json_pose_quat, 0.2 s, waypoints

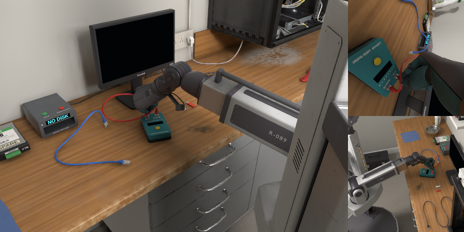R 416 568 65, 65 7 -76, -29 94 -17, 0, tips 17 43 124, 23 51 120, 7 54 126, -8 30 72, -17 31 65. Camera -504 400 636, 84 7 -54, 8 -100 0
{"arm": {"position": [0.416, 0.568, 0.065], "rotation": [0.345, -0.170, 0.923, -0.028], "gripper": 0.000, "thumb": [0.017, 0.043, 0.124], "index": [0.023, 0.051, 0.120], "middle": [0.007, 0.054, 0.126], "ring": [-0.008, 0.030, 0.072], "little": [-0.017, 0.031, 0.065]}}

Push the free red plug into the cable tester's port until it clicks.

{"arm": {"position": [0.416, 0.567, 0.058], "rotation": [0.359, -0.162, 0.919, -0.023], "thumb": [0.017, 0.062, 0.116], "index": [0.022, 0.047, 0.119], "middle": [0.005, 0.041, 0.120], "ring": [-0.008, 0.030, 0.071], "little": [-0.016, 0.031, 0.065]}}
